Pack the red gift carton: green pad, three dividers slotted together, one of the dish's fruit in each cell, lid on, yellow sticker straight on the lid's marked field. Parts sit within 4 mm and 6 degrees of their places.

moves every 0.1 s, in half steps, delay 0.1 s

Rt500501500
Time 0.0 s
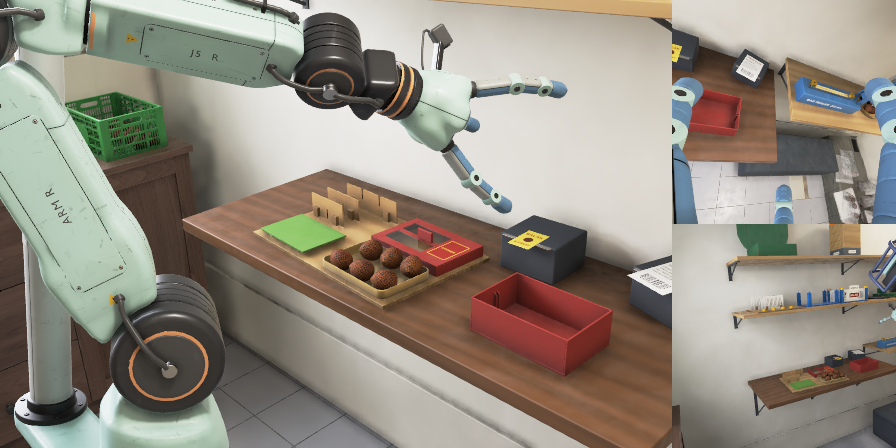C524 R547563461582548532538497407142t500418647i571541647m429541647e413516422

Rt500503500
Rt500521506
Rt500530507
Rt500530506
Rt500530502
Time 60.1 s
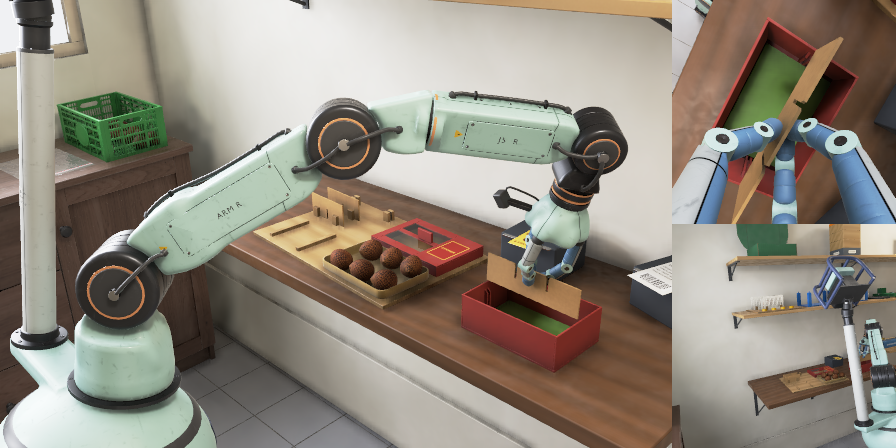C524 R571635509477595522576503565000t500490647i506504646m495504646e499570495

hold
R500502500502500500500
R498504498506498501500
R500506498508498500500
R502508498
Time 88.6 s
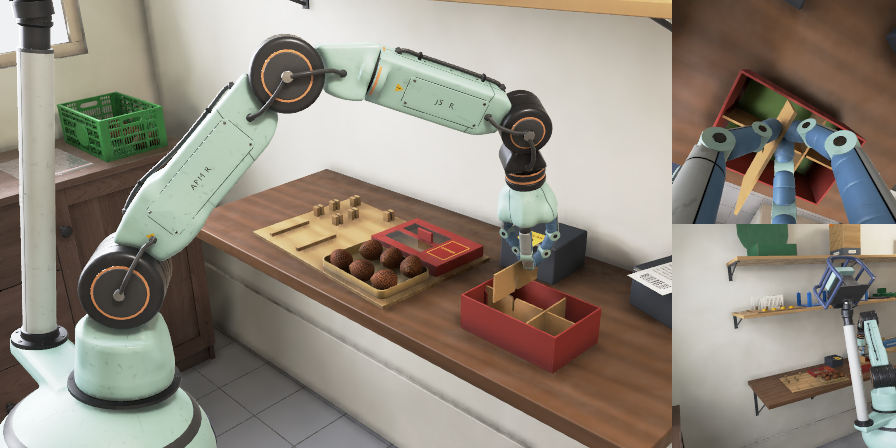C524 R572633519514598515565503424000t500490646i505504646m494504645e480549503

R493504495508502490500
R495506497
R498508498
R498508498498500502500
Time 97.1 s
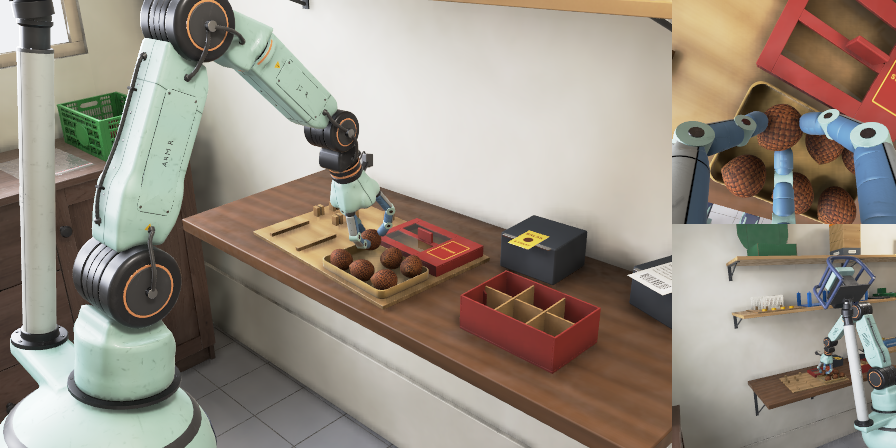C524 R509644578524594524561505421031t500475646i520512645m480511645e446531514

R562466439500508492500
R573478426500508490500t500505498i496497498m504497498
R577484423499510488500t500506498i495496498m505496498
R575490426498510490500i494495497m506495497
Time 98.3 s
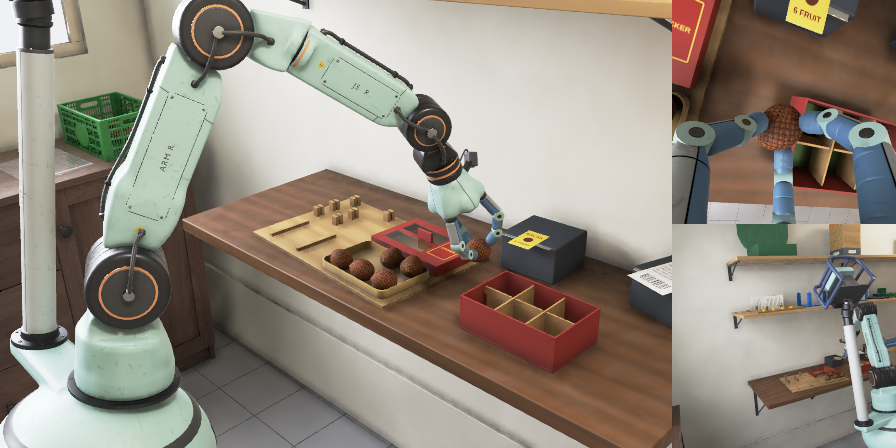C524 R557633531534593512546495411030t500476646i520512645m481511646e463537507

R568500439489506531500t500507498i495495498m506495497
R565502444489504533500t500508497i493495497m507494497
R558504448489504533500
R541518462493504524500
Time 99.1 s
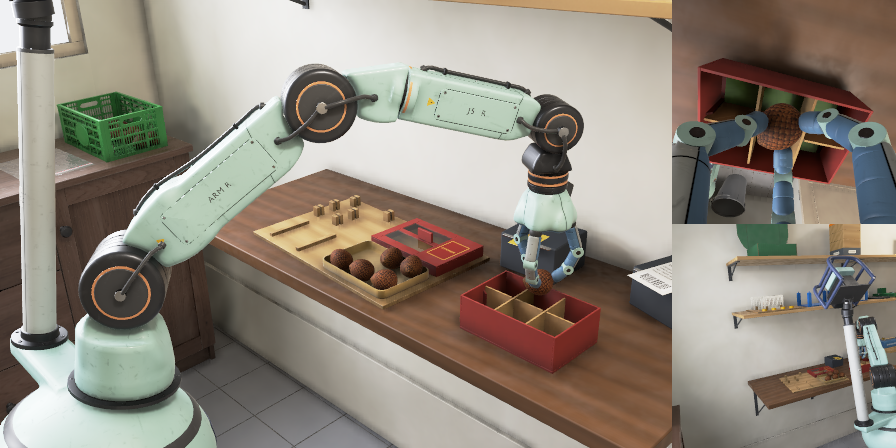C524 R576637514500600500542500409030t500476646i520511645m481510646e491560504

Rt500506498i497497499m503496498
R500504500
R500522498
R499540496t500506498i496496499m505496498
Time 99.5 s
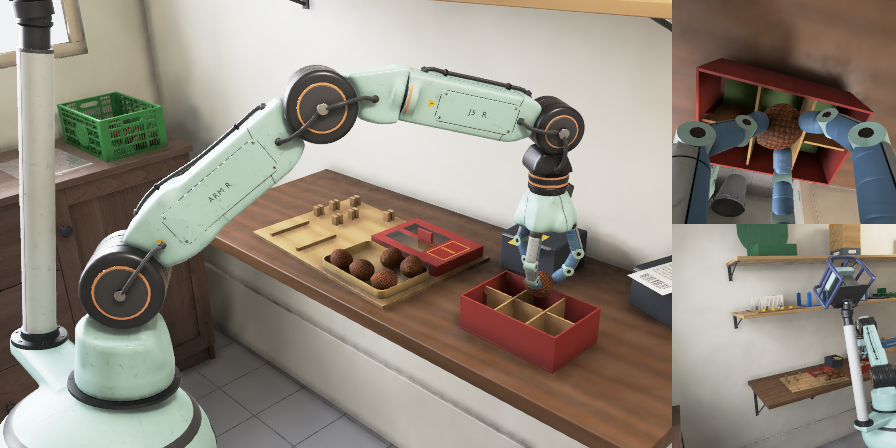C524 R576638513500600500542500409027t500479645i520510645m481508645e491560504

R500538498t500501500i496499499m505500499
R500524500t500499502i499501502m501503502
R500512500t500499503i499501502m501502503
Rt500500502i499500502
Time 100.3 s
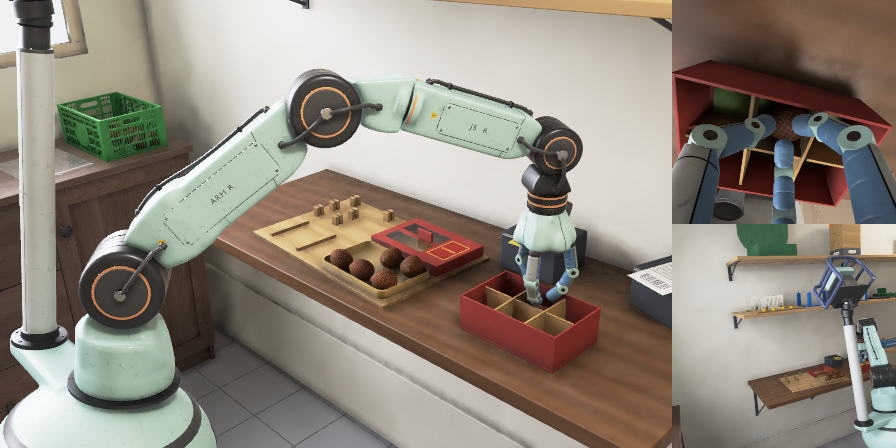C524 R575646513500600500543500409014t500485647i513508647m488507647e492562504

Rt500505500i496497500m505497500
Rt500505500i495497500m505497500
Rt500505500i495497500m505497500
Rt500501500i499500500m501500500
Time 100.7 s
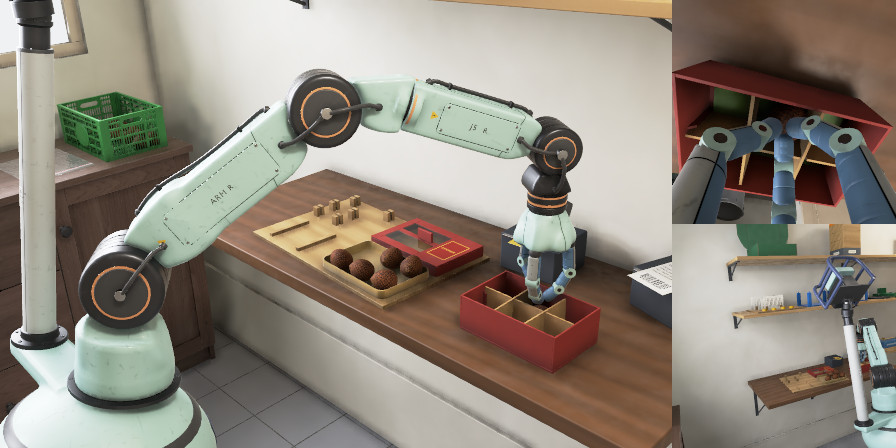C524 R575646513500600500543500409004t500490647i509505647m492504647e492562504

R500498500t500485500i513508500m486508500
R500496500t500476499i524514499m475514499
R500476500t500472500i528516500m471517500
R500452500t500478500
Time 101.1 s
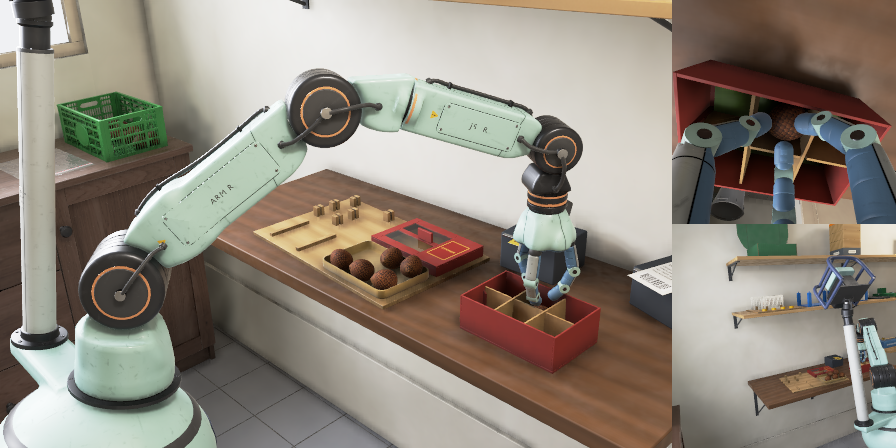C524 R575645513500600500543500409034t500474647i521512647m479512647e492562504

R486446511502496489500
R467456528505492478500m496503499
R454472539506488470500
R448486541505488466500
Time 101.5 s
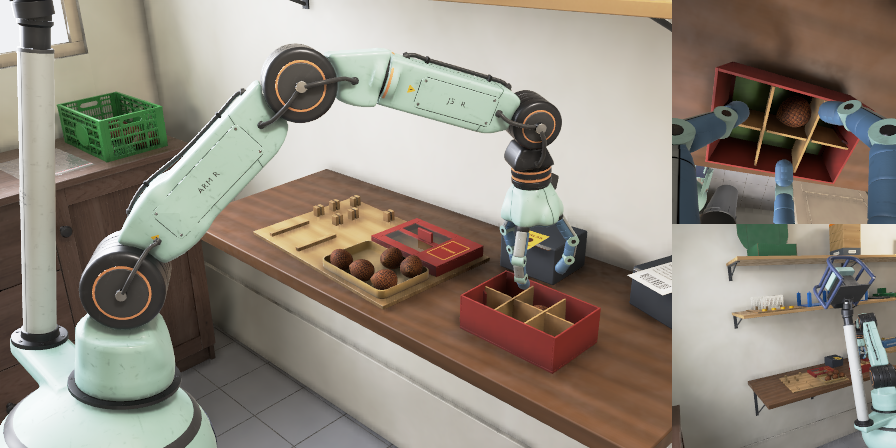C524 R570634518514599503547496412069t500457647i537521647m463522647e479548505

R445494545507486466500
R441496548507484468500
R431498557506482472500
R422500565505480476500
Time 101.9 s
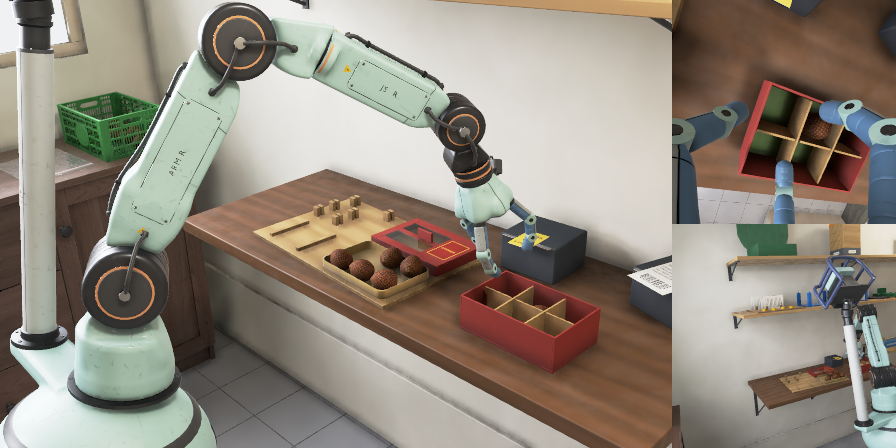C524 R557633529537592511555488418070t500457647i537521647m463522646e459535507

R419500570503478487500
R422500571500476498500
R422502571498476502500
R420504573497478505500
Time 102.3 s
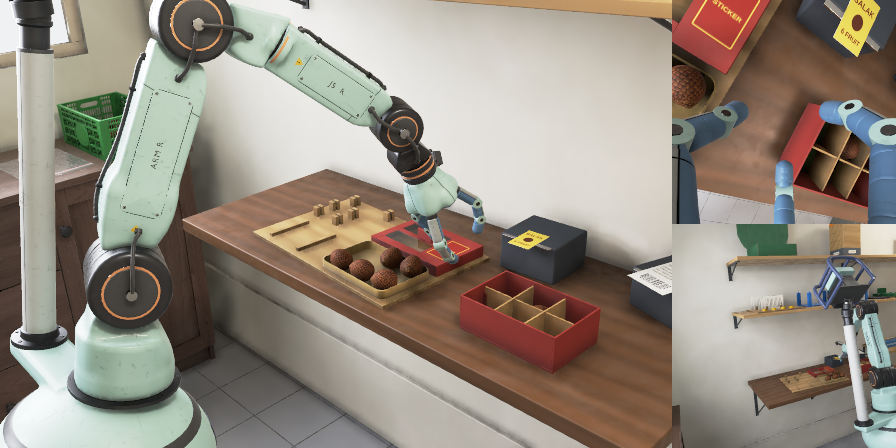C524 R542633542540590517566485427070t500457647i537521647m463522646e449531507

R420504573495476507500
R422506573496476509500
R426514570496478509500
R430524569496478509500
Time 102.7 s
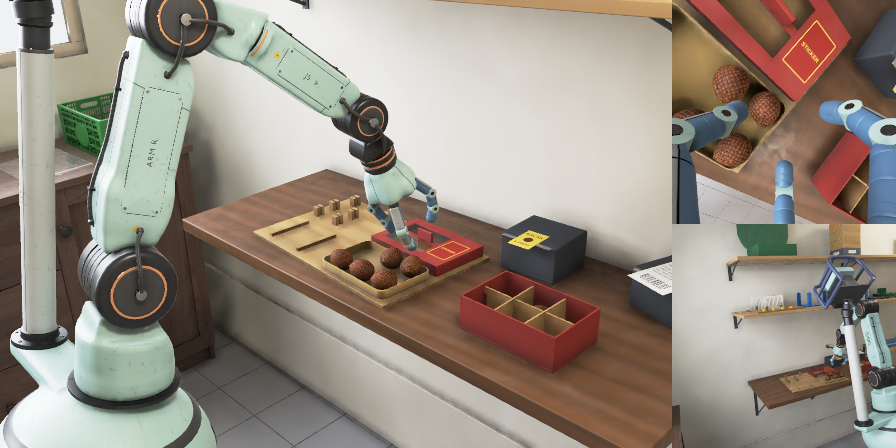C524 R524634558533592521579485440070t500457647i537521647m463522646e443529507

R454536549497484507500
R483546526499492504500
R498538511
hold
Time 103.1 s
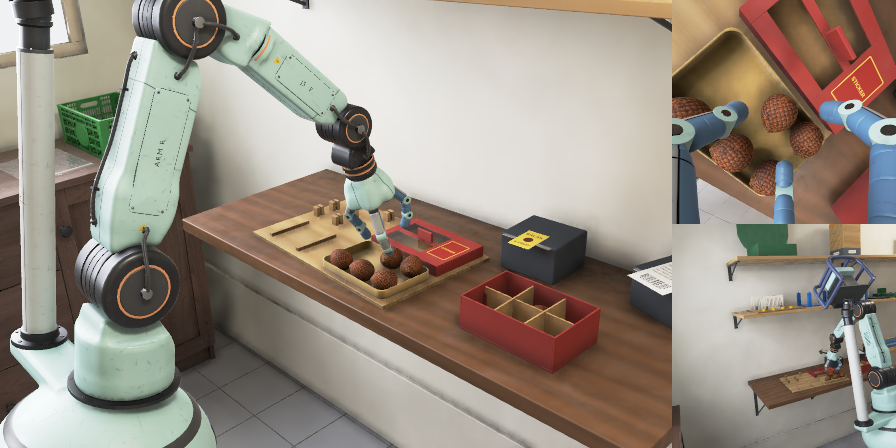C524 R516642567527594521584487448070t500457647i537521647m463522646e444530511

hold
hold
hold
R504524501t500505500i495497500m504497500
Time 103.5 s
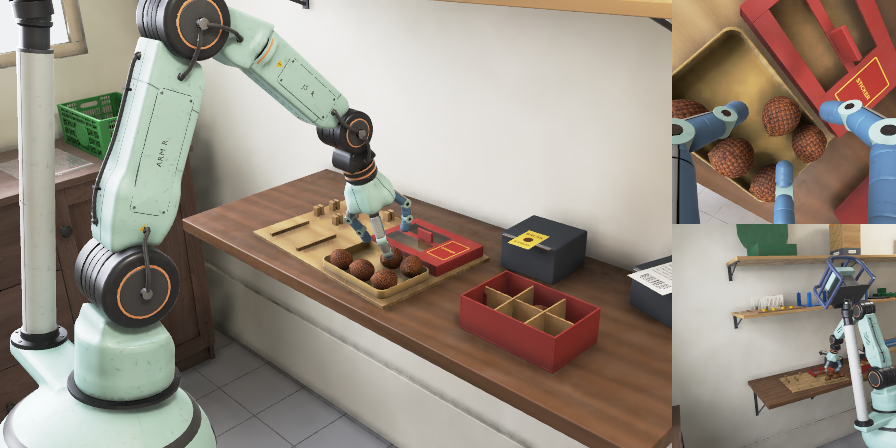C524 R516643567527594522584488448070t500457647i537521647m463522646e446531512

R504544501
R507544505t500506500m504497500
R508530506t500506500i495497500m504497500
R505516503t500506500i495497500m504498500
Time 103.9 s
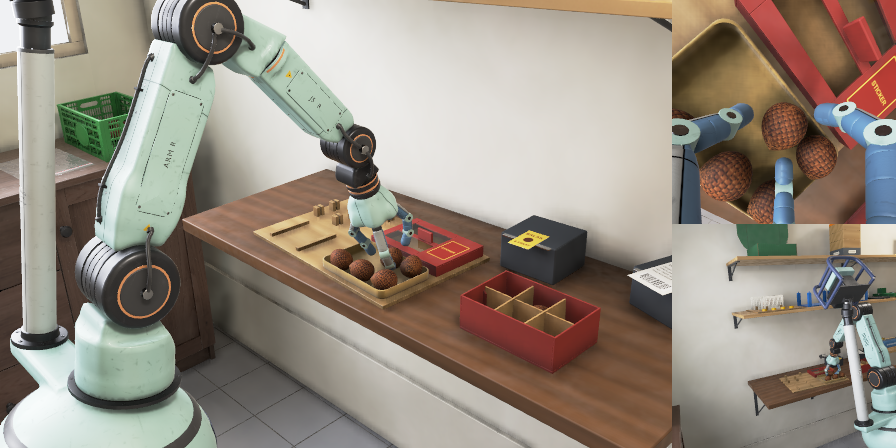C524 R517651568527594521584488448060t500462647i533519647m467519647e450533515

Rt500506500i495497500m504498500
Rt500506500i495497500m504498500
R500500500t500506500i495497500m504498500
Rt500506500i495497500m504498500
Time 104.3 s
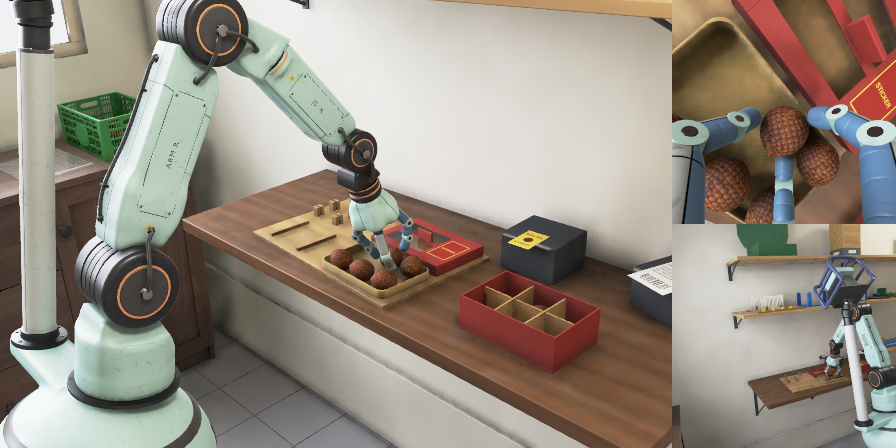C524 R518652568527594522584488448047t500470647i527516647m471517646e451534516

Rt500506500i495497500m504498500
Rt500503499i499499499m504498500
Rt500500499m504497500
Rt500503499i496497499m501499500
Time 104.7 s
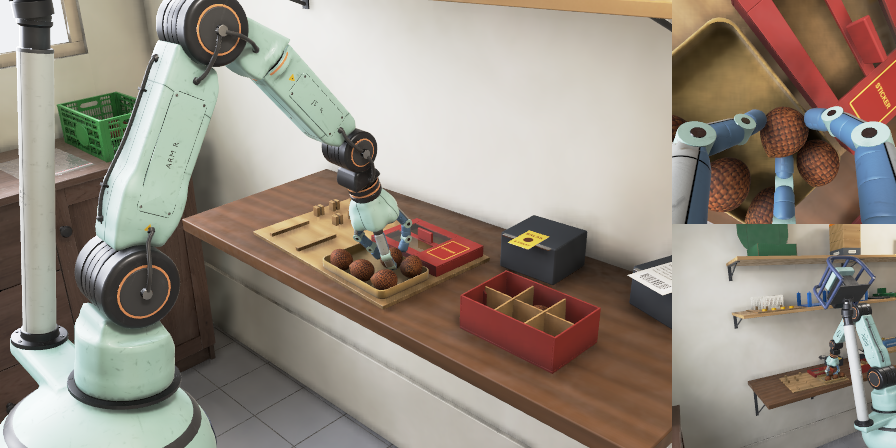C524 R518652568527594522584488448040t500474647i525515647m475515647e451534516

Rt500507498i491495497m505497498
Rt500509497i489494496m507496497
hold
Ri491494497
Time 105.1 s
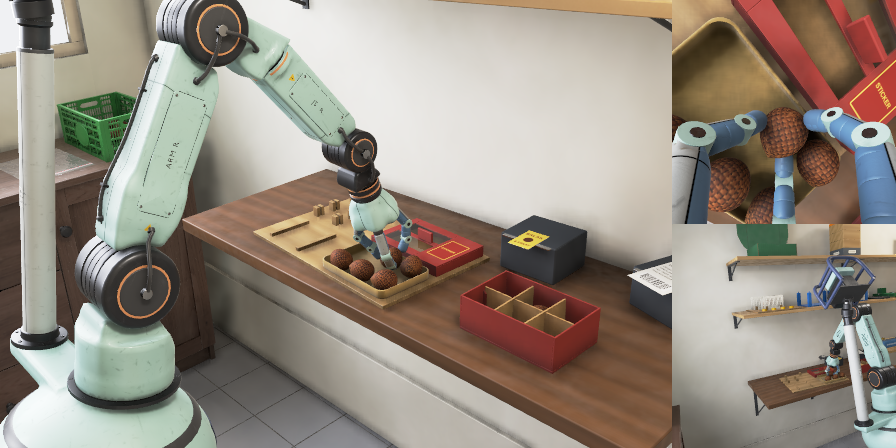C524 R518652568527594522584488448038t500475647i523514647m476514647e451534516

Rt500507498m507496497
hold
hold
R500498500
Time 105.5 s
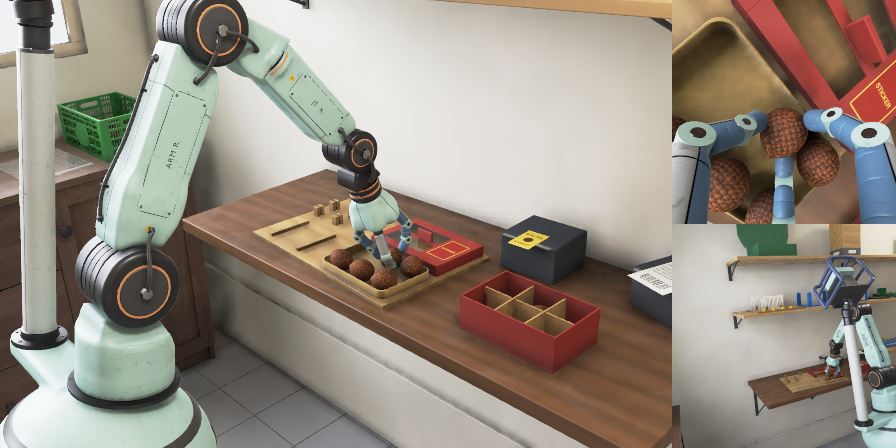C524 R518652568527594522584488448038t500475647i523514647m476514646e451534516

R500494500498498502500
R500488500
R500484500500500500500
R500478500i492493497
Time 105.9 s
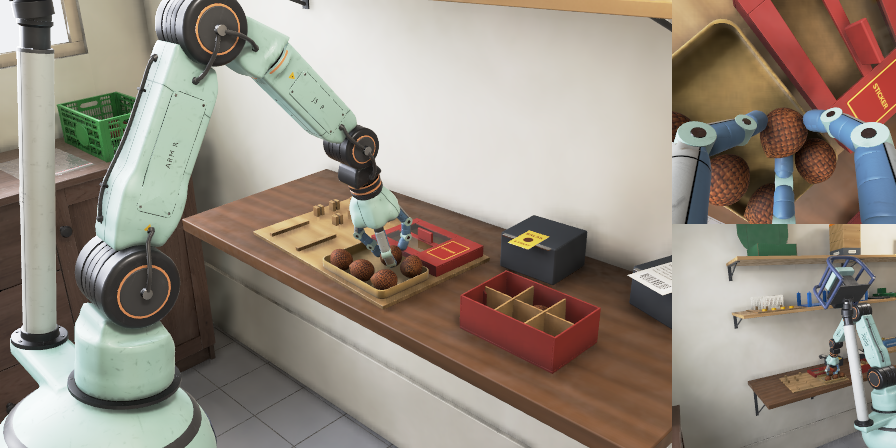C524 R518650568526594521585488449037t500475647i523514647m476514646e450533515

R500470500
R505456495
R511446483500502498500
R529454456500504492500
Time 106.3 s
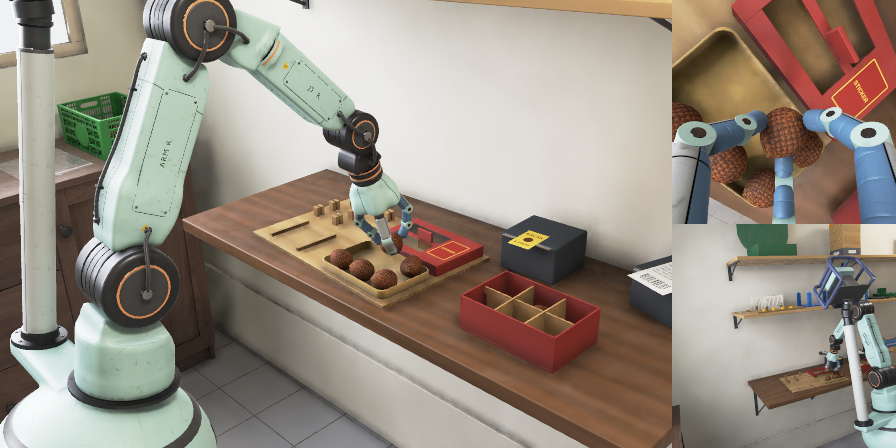C524 R518643567527594521585488448037t500475647i523514647m476514646e447532513

R549466427499504488500
R559478415497504488500t500508497i491492496m508496497
R560486413498506490500t500509497i490492496m509495497
R562490412496506491500t500510496i488491495m510495496
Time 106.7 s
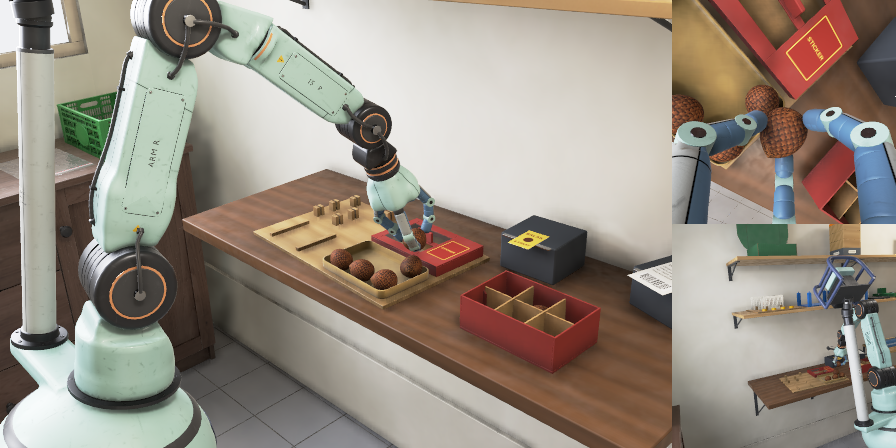C524 R529636552534592520582481446037t500475647i524514647m476514646e444529508

R564490410492506492500
R562492412491506496500
R562492412492504500500
R564494412490504509500
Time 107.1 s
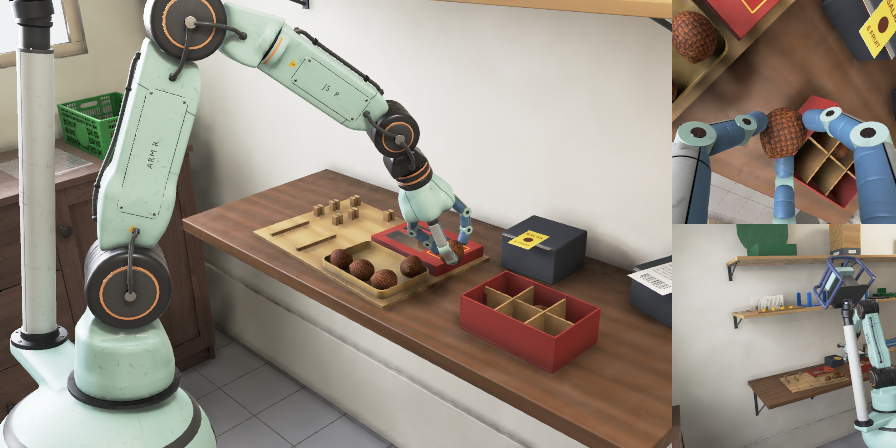C524 R543634533539591515579476444037t500475647i523513647m477514646e447530506

R564494412490504519500
R557498424490502527500
R551498435489502533500
R548500440490502535500
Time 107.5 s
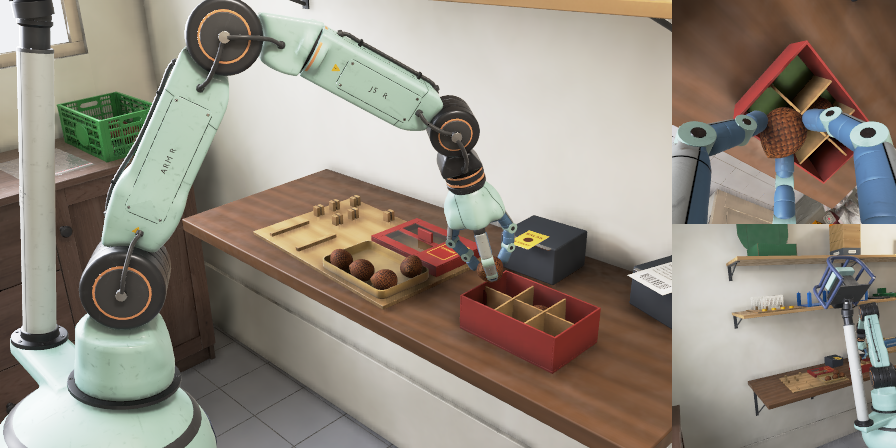C524 R557633513520598506582487444037t500475647i523513647m477514646e465537503

R545504445490502535500
R530518460493500524500m509494497
R517530476495500515500
R506522490497500507500
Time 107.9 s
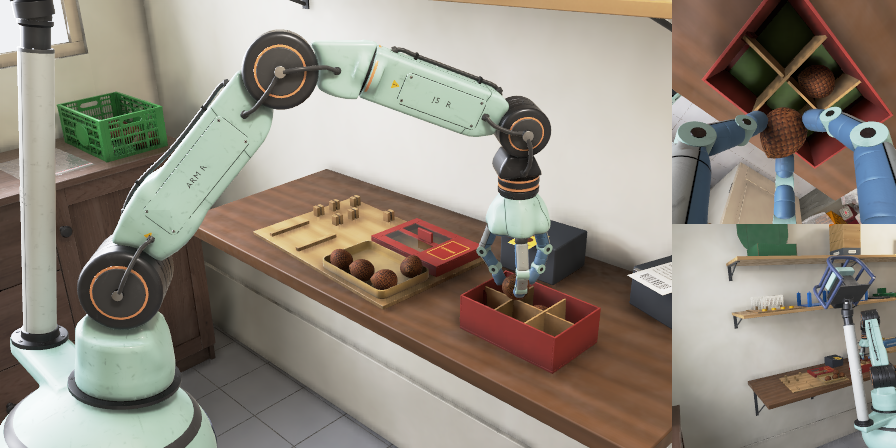C524 R564636504501600500583500444037t500475647i523513647m477514646e480548501

hold
Rt500508497i490493496m507494497
Rt500507498i492494497m505495498
R500502500
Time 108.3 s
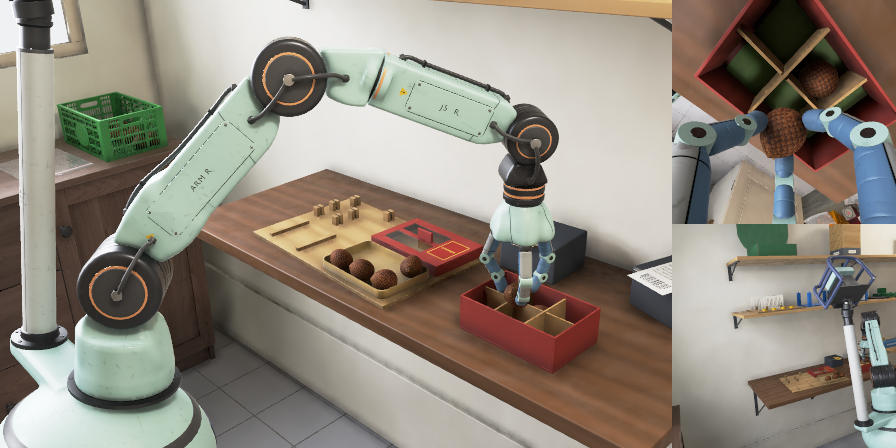C524 R564638504500600500583500444037t500475647i523513647m476514646e481549501

R500518502m506496498
R500534502
R500534502
R500522502
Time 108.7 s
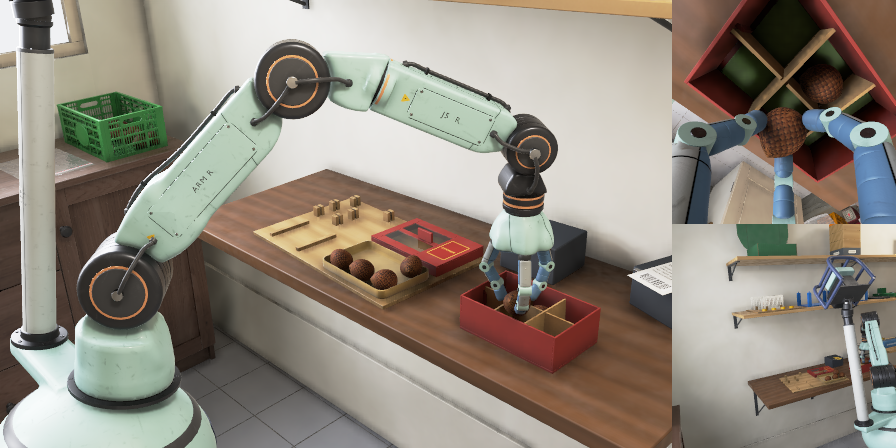C524 R564642504500600500583500444037t500475647i523513647m476514646e482550501

R500512500
hold
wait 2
R500498500t500504499i496496499m503498499
R500490500t500501500i499500500m501500500
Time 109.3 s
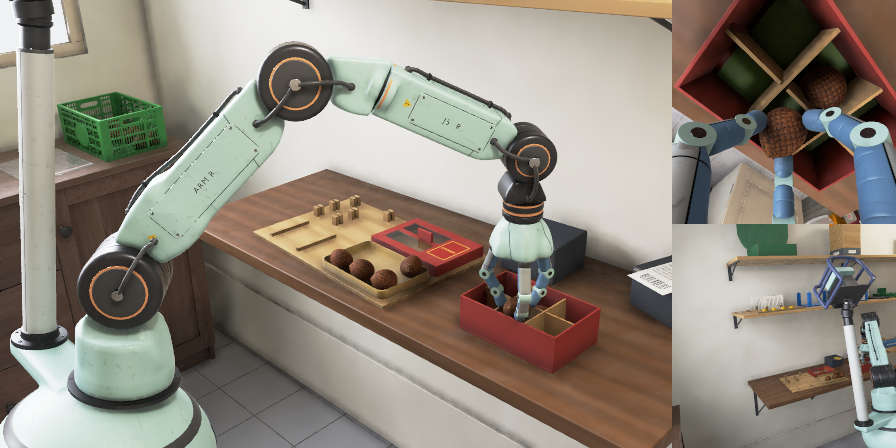C524 R564645504500600500583500444037t500475647i523513647m476514646e483551501

R500468500t500498500i502501500m498501500
R497448503500500498500t500496500i503502500m496502500
R485450516501494487500t500488499i509505499m491505500
R476462530503486475500t500483499i513507499m487507500
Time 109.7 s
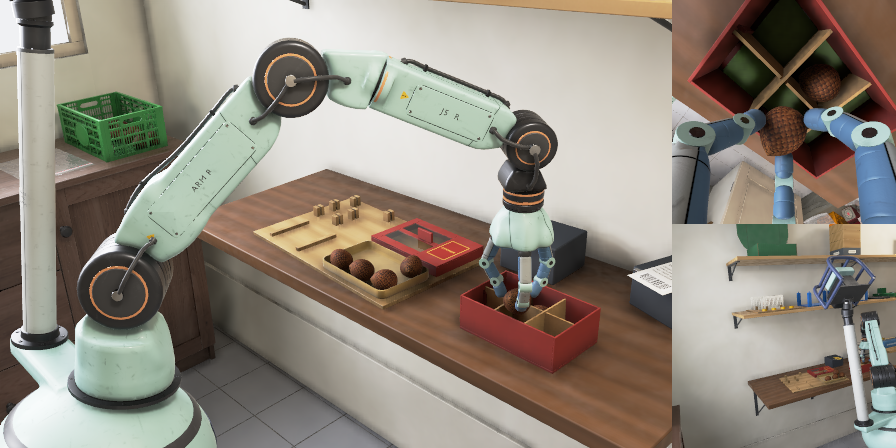C524 R564638504501600500583499444041t500473647i525515647m474515646e481549501

R470478538504482470500t500487499m490506500
R466490540503482469500
R467498542503482469500i502501500m498501500
R463498545502480471500
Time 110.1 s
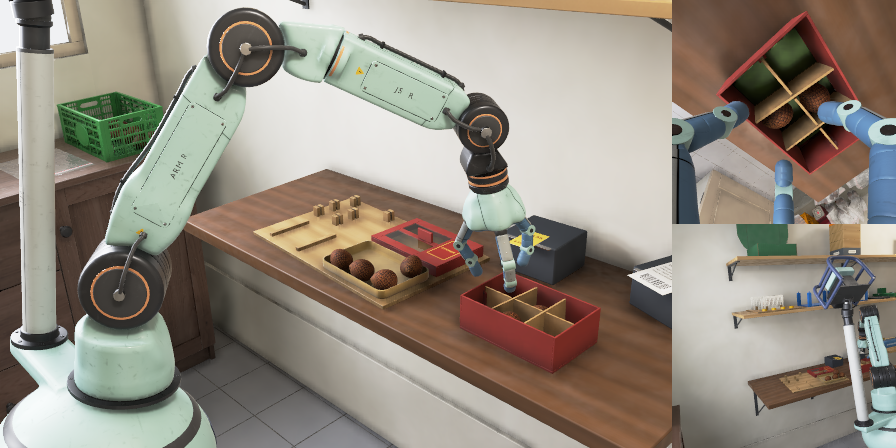C524 R557633513524597504587480455070t500457646i537521646m463521646e462536504

R457498553500476473500
R453500562501472477500
R448502571499468486500
R443502576495466495500
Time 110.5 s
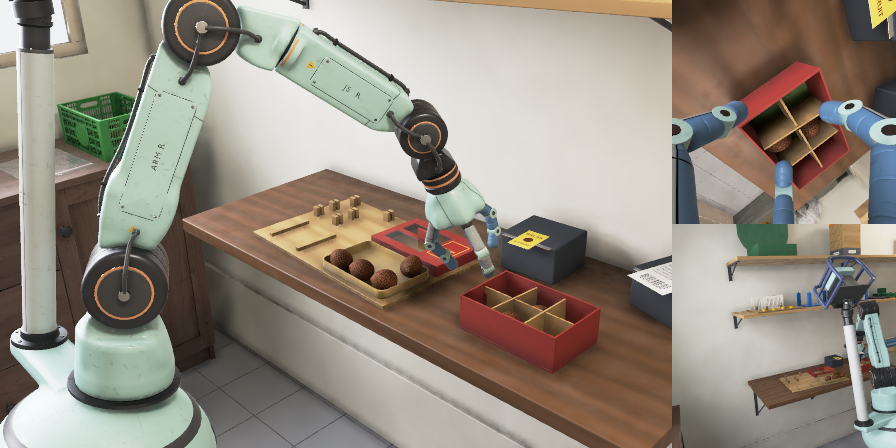C524 R549633523539591510589465469070t500457646i537521647m463521646e451531504

R442504581492464502500
R444504578493464504500
R449504575492466508500
R451508573489468515500
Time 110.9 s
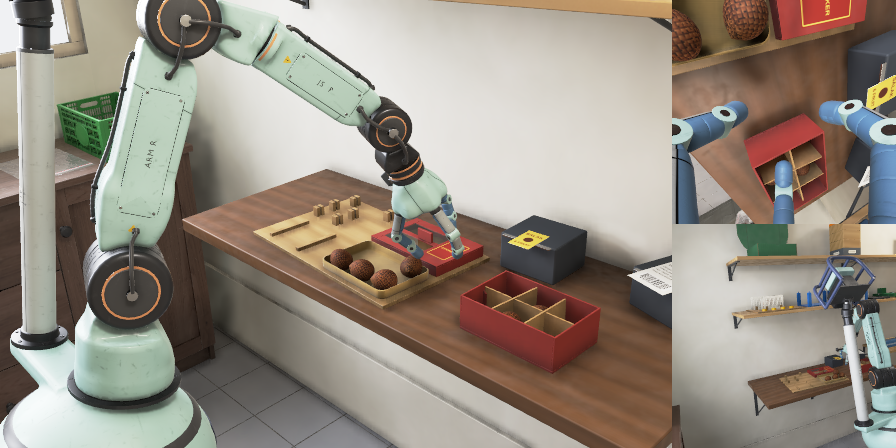C524 R535633542537592516593463499070t500457646i537521647m463521646e444529506

R454518570487468517500
R461530562489472517500
R477542542494482510500
R492546520497492505500
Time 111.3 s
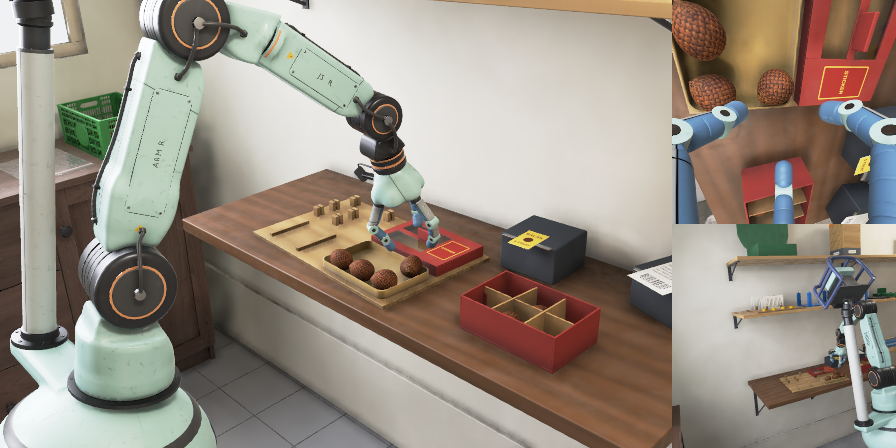C524 R526638556523596514594474522070t500457646i537521647m463521646e449532511

R501528506
hold
R500500500
hold
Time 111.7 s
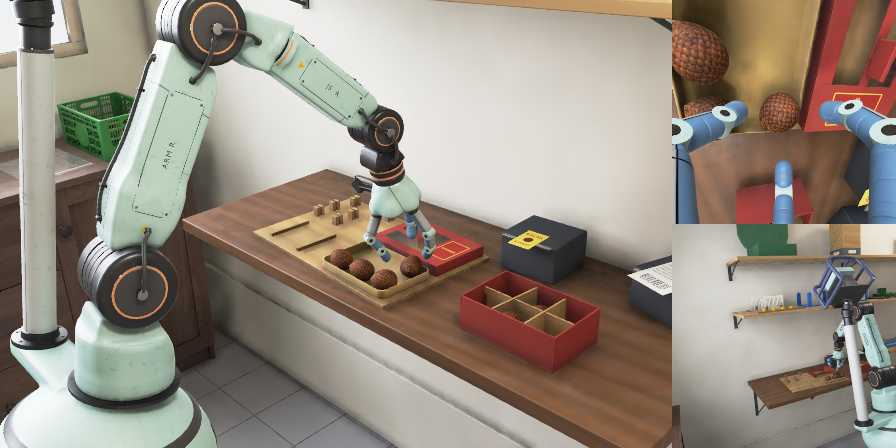C524 R525643558522597514594476524070t500457646i537521647m463521646e451533513

R500504500t500504500i496498500m504498500
R502522500
R504540499t500504500i496498500m504498500
R504542501t500504500i496498500m504498500
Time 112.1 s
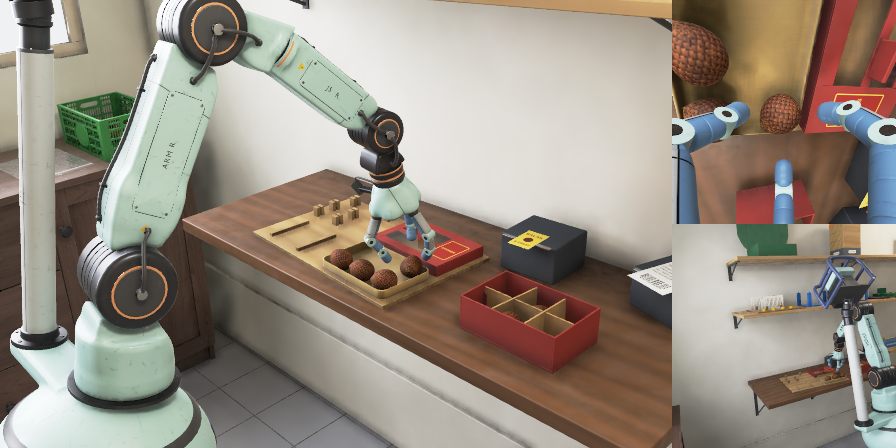C524 R525645558522597514594475524065t500459646i535520647m465520647e452533513

R505532503t500504500i496497500m504498500
R502518502t500504500i496497500m504498500
Rt500504500i496497500m504498500
Rt500504500i496498500m504498500
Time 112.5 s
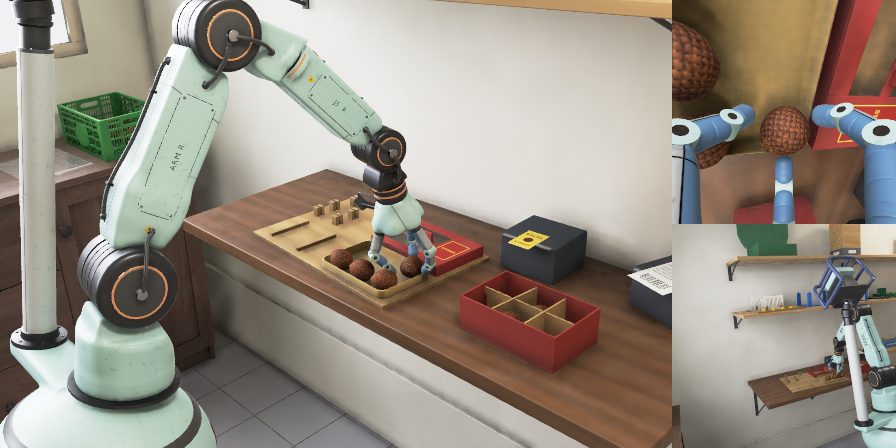C524 R526652558522597514594476524055t500464646i530517647m469518647e456536515

Rt500504500i496498500m504498500
Rt500504500i496498500m504497500
Rt500504500i496498500m504497500
Rt500504500i496498500m504497500
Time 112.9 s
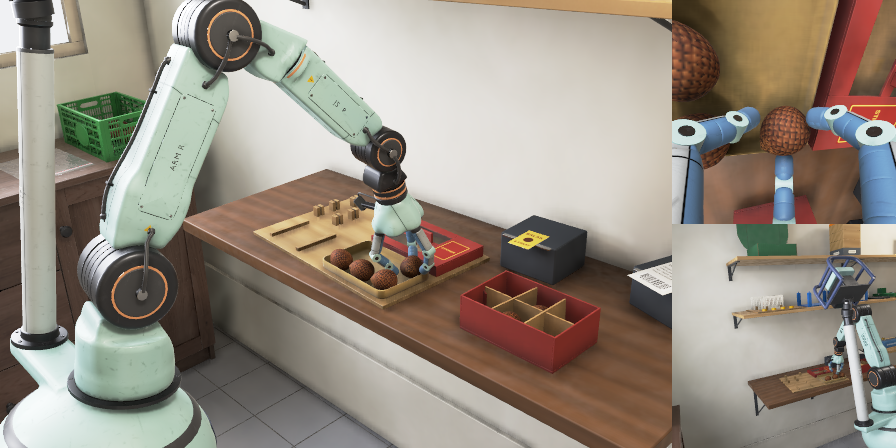C524 R526652558522597514594476524046t500469646i526515647m473516647e456536515

Rt500504500i496498500m500500499
Rt500504500i496498500m499500500
Rt500504500i500500499
Rt500501500i498498499m502499500
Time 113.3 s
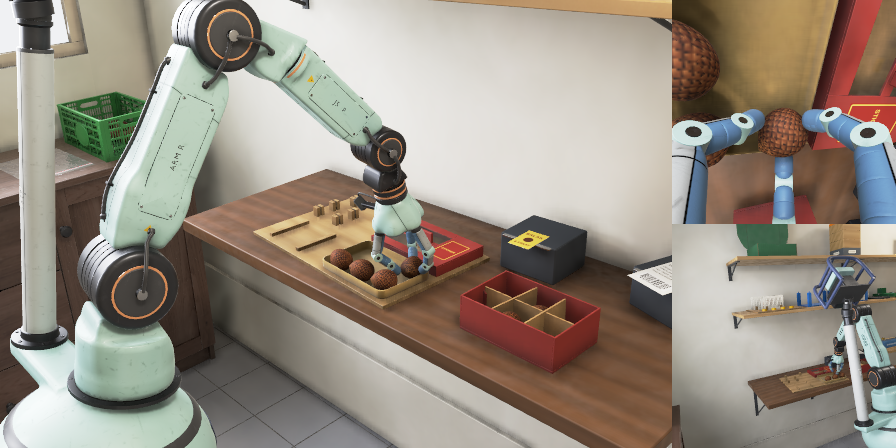C524 R526652558522597514594475524039t500473646i523513647m474515646e456536515

Rt500503499i494496498m507496498
Rt500502499i495497498
Rt500503498i494497498
Rt500504498i494497498m507496498
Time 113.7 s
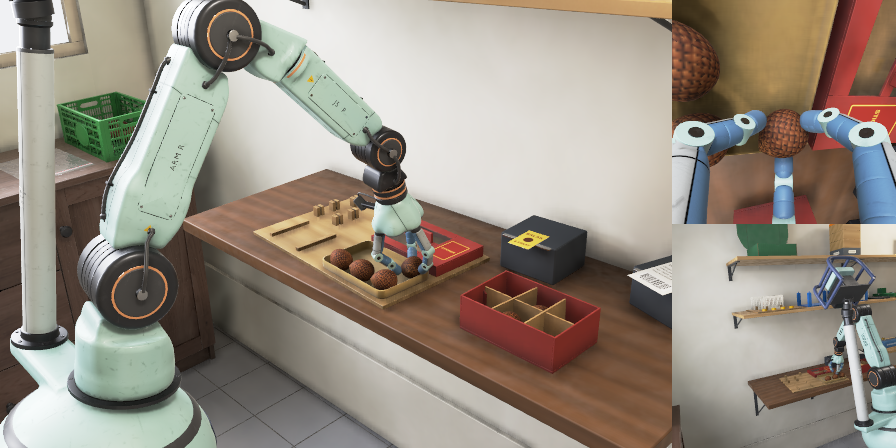C524 R526652558522597514594476524037t500474646i521512646m475514646e456536515

Rt500505498i493497497m507496497
Ri493497498
R500496500
R500494500
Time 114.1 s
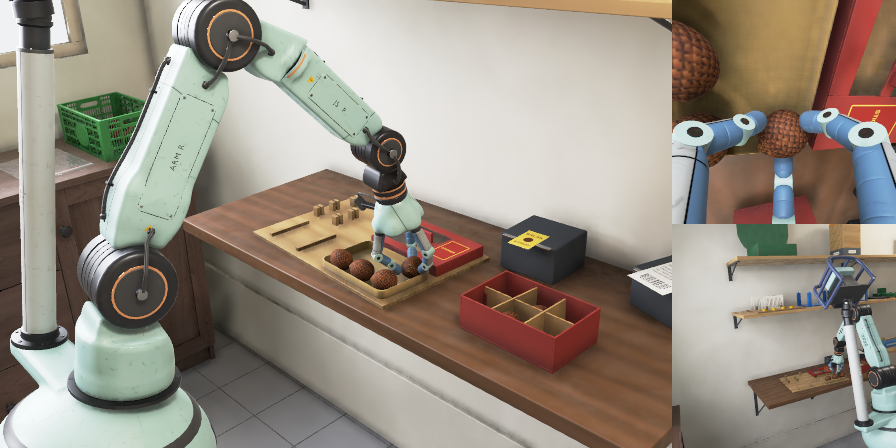C524 R526652558522597514594476524035t500475646i521512646m476513646e456536515

R502488500
R502484500
R500478500
R500470500
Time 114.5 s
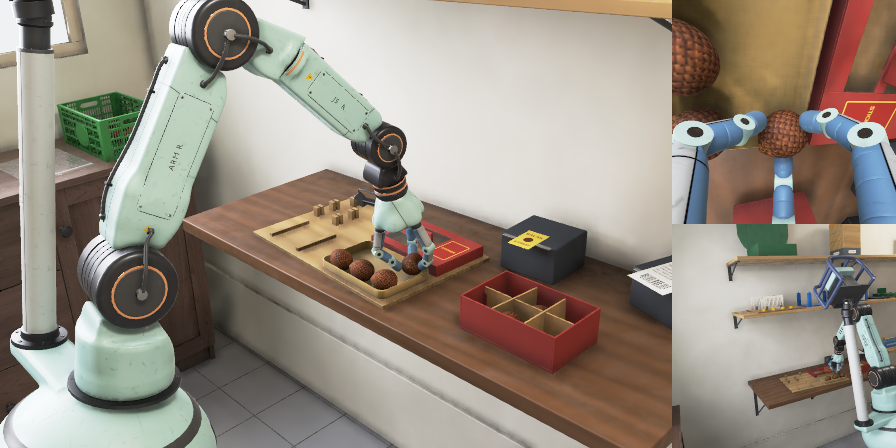C524 R527650558522597514594475524035t500475646i521512646m476513646e454535514

R503458495
R509450486502504498500
R524452460504510491500
R540462432507516486500
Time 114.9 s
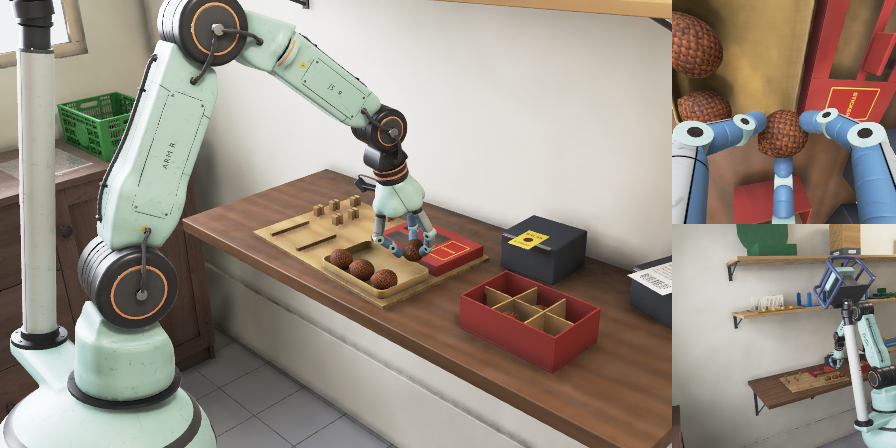C524 R527642557523596514594475522035t500475646i521512646m476513646e451533512

R549476417505518487500i492497497m507496498
R552484414503520493500t500506498i491496496m509495497
R553486416499520504500t500507498i490496496m510494497
R552488421495518515500t500506498i491496496m509495497
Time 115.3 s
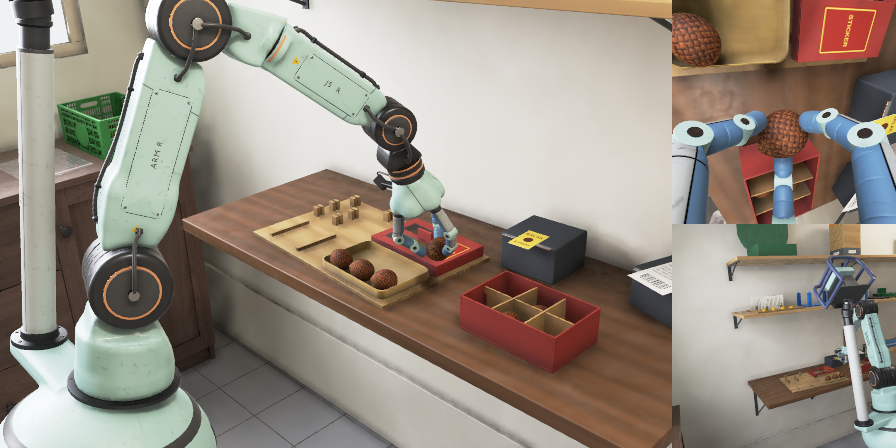C524 R538635540532594514594467509035t500475646i521512646m476513646e449530507

R549492427491516525500t500505498i493497497m508496497
R545494436490514529500t500504498m507496497
R541496444491514531500t500505498i492496497m508495497
R536498449490512529500t500506498i491496496m509495496
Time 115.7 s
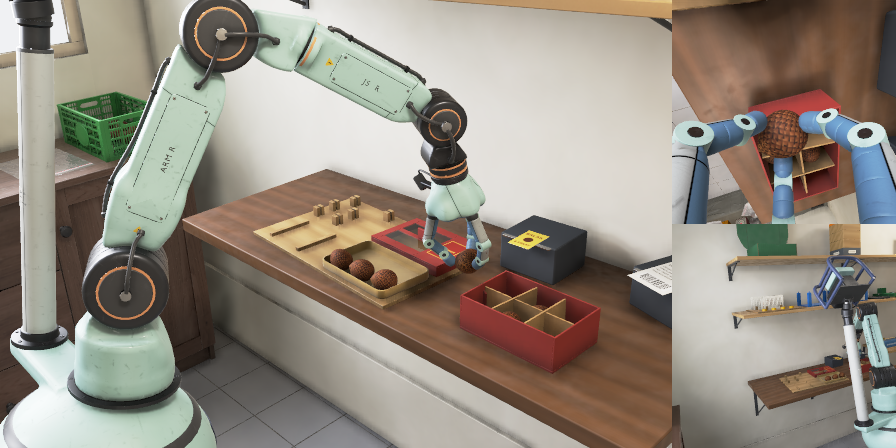C524 R548633524517598507599483499035t500475646i520512646m476513646e460535506

R526514461493508522500i491495496m510495496
R515528476495506513500
R506522490
hold
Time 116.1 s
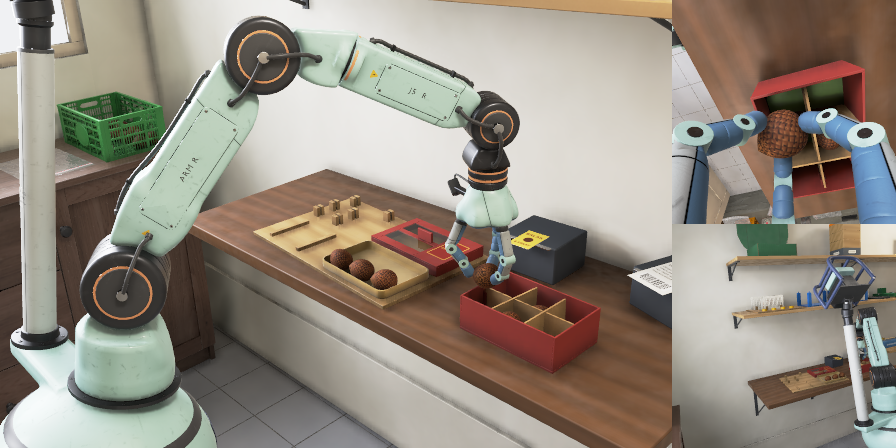C524 R554637515500600500600500492035t500475646i520511646m476513646e473543505

Rt500505499i492497497m508496498
Rt500504499i494498498m506496498
R500502502
R501520504
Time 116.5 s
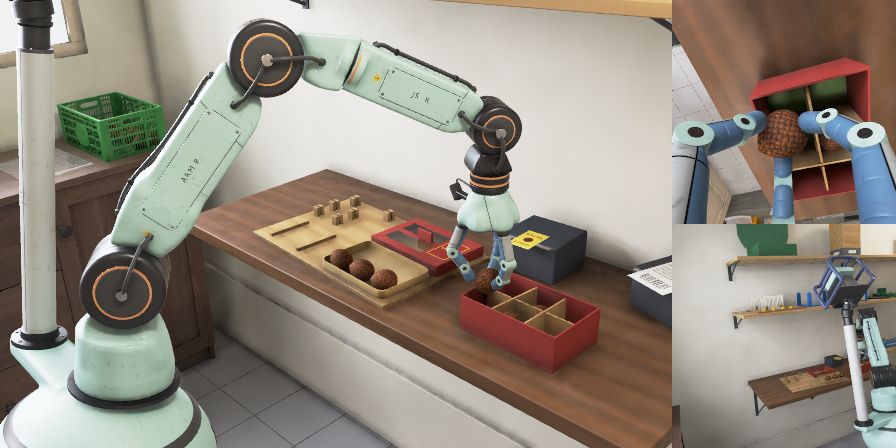C524 R554637515500600500600500492035t500475646i520511646m476513646e473543505

R501538504
R502536502
R500524500
R498512500
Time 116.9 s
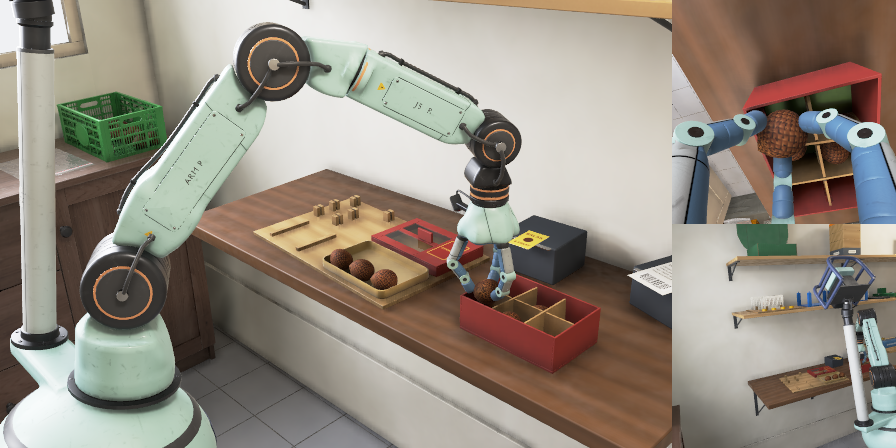C524 R554644516500600500600500492035t500475646i520512646m475513646e475545506

hold
hold
hold
hold
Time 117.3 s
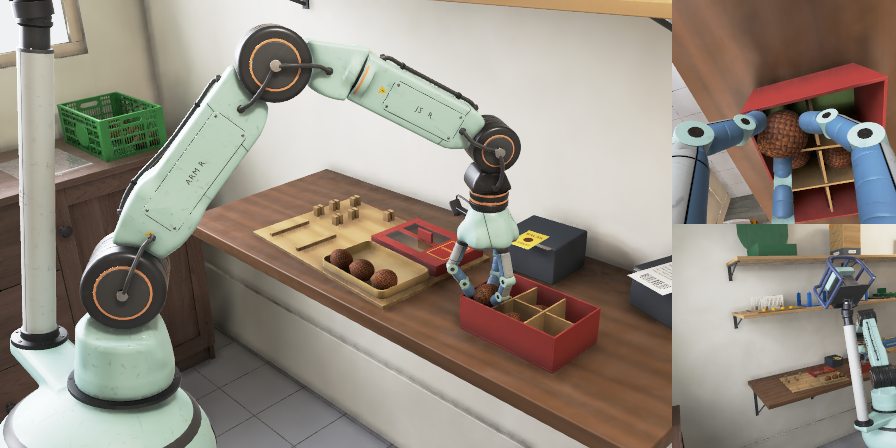C524 R554644516500600500600500492035t500475646i520512646m475513646e475545506

hold
R500498500t500503499i495497498m506497498
R500492500t500501499i498499499m502499499
R500470500t500499500i501500500m499500500
